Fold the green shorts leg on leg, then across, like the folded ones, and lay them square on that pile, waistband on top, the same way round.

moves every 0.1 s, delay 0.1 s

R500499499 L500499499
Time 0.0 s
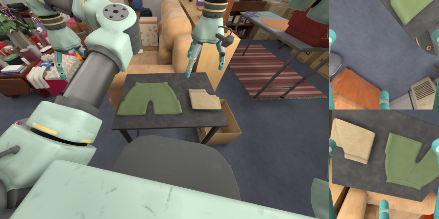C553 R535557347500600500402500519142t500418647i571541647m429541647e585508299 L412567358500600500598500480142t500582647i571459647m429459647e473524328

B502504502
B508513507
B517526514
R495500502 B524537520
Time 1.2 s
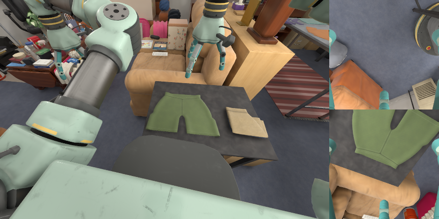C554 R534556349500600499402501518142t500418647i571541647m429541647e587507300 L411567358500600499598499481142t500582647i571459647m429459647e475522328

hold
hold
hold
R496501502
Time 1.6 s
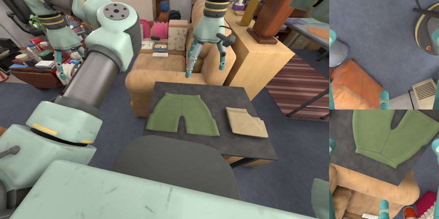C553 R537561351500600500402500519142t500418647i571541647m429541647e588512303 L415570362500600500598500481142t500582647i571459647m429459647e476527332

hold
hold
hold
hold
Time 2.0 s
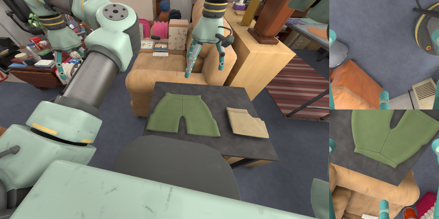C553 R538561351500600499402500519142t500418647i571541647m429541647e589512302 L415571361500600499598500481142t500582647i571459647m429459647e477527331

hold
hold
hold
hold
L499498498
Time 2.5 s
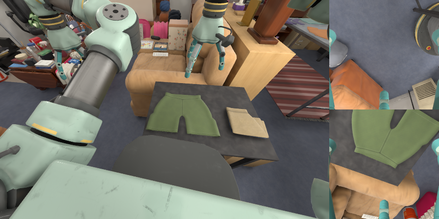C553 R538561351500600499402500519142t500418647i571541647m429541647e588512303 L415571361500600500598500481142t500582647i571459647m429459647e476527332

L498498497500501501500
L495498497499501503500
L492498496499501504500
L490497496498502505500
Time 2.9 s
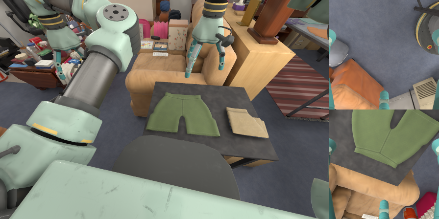C553 R538561351500600499402500519142t500418647i571541647m429541647e588512303 L414571361498600499598502480142t500582647i571459647m429459647e476528332

L487496495498502506500
L485496494497503508500
L483495493496504509500
L482494493495504511500
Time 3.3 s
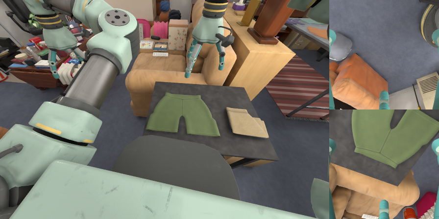C553 R538561351500600499402500519142t500418647i571541647m429541647e588512303 L409570359490599496597509477142t500582647i571459647m429459647e475531333

L480493492495505512500
L479492491494506513500
L477490491493506514500
L476488490492507515500
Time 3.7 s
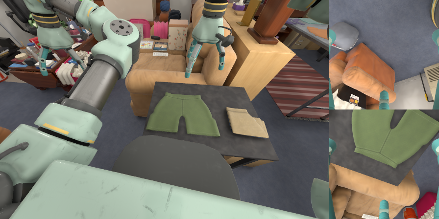C553 R538561351500600499402500519142t500418647i571541647m429541647e588512303 L402568357476597491593520470142t500582647i571459647m429459647e474537334

L476485490490507516500
L477483490489508517500
L478481490487509518500
L479479490486509519500
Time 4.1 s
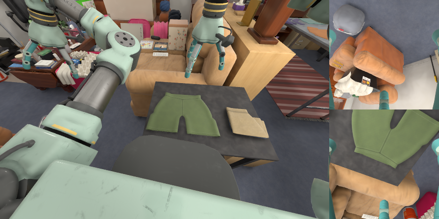C553 R538561351500600499402500519142t500418647i571541647m429541647e588512303 L394563354459589483586532460142t500582647i571459647m429459647e472544336

L481476491484509520500
L483474492482510521500
L487471494480510521500
L491470495478511522500e490538501
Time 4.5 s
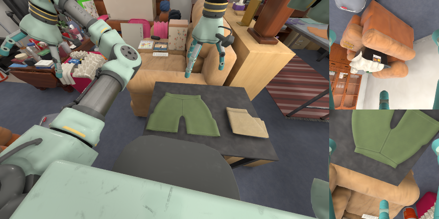C553 R538561351500600499402500519142t500418647i571541647m429541647e588512303 L387555352438574473572541444142t500582647i571459647m429459647e470553337

L495468498476510523500e490540499
L501467500474510523500e489541498
L507466504472510524500
L514466507470510525500
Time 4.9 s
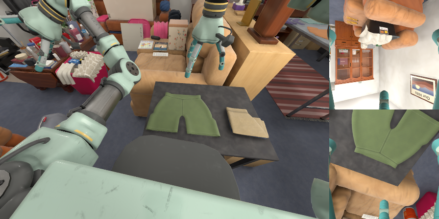C553 R538561351500600499402500519142t500418647i571541647m429541647e588512303 L386544352419547465555539426142t500582647i571459647m429459647e467566336

L521468511468509525500
L529470514466508526500
L537474518464507526500e487546488
L545479522462505527500
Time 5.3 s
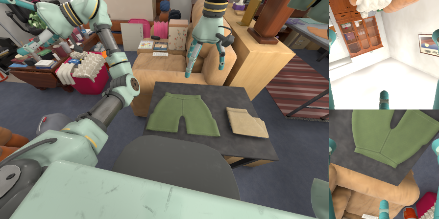C553 R538561351500600499402500519142t500418647i571541647m429541647e588511303 L393533356408509463538521410142t500582647i571459647m429459647e464580334

L552486525463504529500
L550491525471506532500e478547481
L537491522489514535500e463544480
L520488520508526537500e445539480
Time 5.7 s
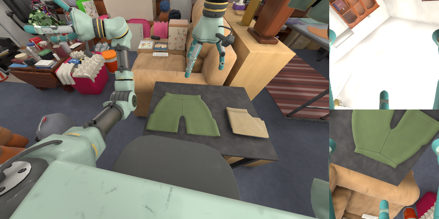C553 R538561351500600499402500519142t500418647i571541647m429541647e588511303 L409528365410463476524504403142t500582647i571459647m429459647e457595328

L511487519521539536500e432532478
L514490522525549534500e426527475
L524497525522557531500e423521471
L537509528516563528500e422516466
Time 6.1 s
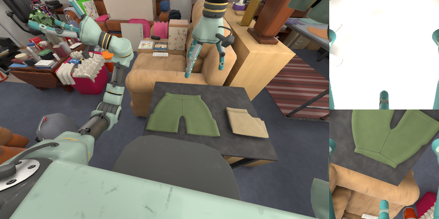C553 R538561351500600500402500519142t500418647i571541647m429541647e588512303 L413525372422437502476527407142t500582647i571459647m429459647e435604321

L547524530509570522500e423511462
L550535531504576511500e429505462
L547540528500579497500e441502465
L545539524497581483500e454499470
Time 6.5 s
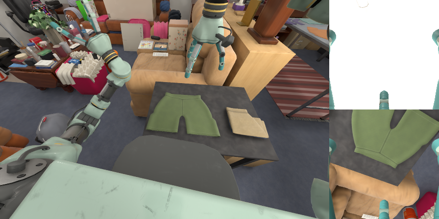C553 R538561351500600499402500519142t500418647i571541647m429541647e589512303 L428533384454424546414525456142t500582647i571459647m429459647e412607309

L547540521491581472500e461497473
L551543521482576469500
L552546520473565475500e471494480
L550545517469555484500e475493483
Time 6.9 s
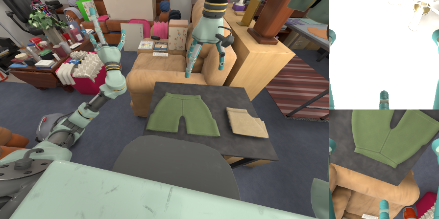C553 R538561351500600499402500519142t500418647i571541647m429541647e589512303 L444548392490443582418551525142t500582647i571459647m429459647e401607301

L548539508471548491500e478492486
L547530496476545494500e480491488
L546519485481543495500e481489490
L541511480488540498500e481485492
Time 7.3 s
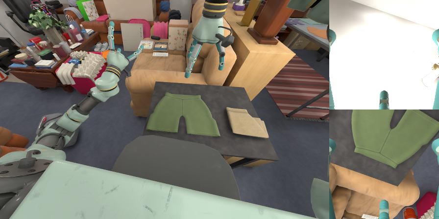C553 R538561351500600499402500519142t500418647i571541647m429541647e589512303 L461560394531469590442568544142t500582647i571459647m429459647e394604296

L533504480494535502500e481481496
L523502482501530505500e481477498
L514498483505526506500e481475499
L505494483508523505500e481473499
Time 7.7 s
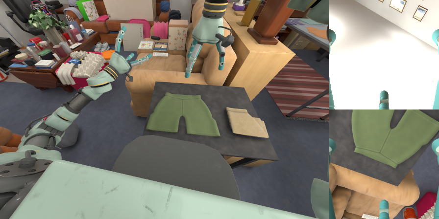C553 R538561351500600499402500519142t500418647i571541647m429541647e589512303 L471562387564473572460568562142t500582647i571459647m429459647e388598295

L497488482510521502500e482473499
L489483482512518499500e483474498
L482477482513516496500e484474498
L474472483514513493500e485474498
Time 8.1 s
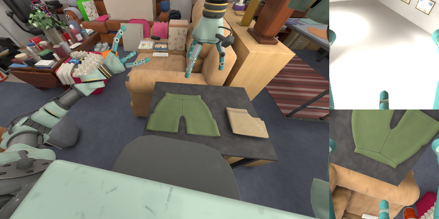C553 R538561351500600499402500519142t500418647i571541647m429541647e589512303 L469558382576466556472561574142t500582647i571459647m429459647e382590294

L468469484515510491500e485475496
L467467484518508491500e489477499
L486476483524507497500e498484508
L519493482530508506500e512493523
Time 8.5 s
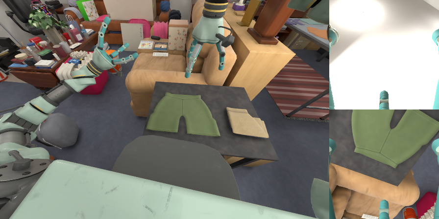C553 R538561351500600500402500519142t500418647i571541647m429541647e589512303 L460548376578450538485544589142t500582647i571459647m429459647e378582293

L551511481533510515500e524499535
L570523480534511520500e532500542
L577530478535513523500e535496544
L576534475535514524500e536492543
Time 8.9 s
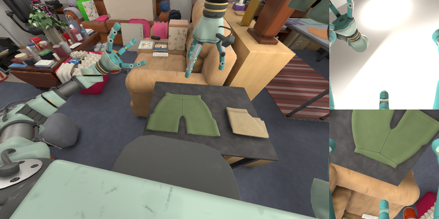C553 R538561351500600499402500519142t500418647i571541647m429541647e589512303 L481556370590458510492505600142t500582647i571459647m429459647e386582304

L572536474536515525500e536488541
L566538474535516526500e536482540
L559540475535517526500e536478538
L551542477535518526500e536476535
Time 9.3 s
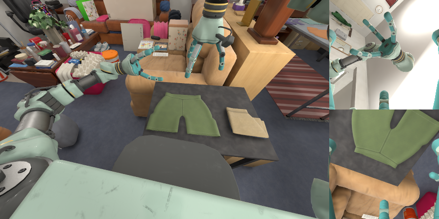C553 R538561351500600499402500519142t500418647i571541647m429541647e589512303 L500567362597482485509472595142t500582647i571459647m429459647e397577316

L542543479534518525500e536473533
L533543483533518525500e535471530
L525542488532518526500e534468527
L517540493531518526500e533467524
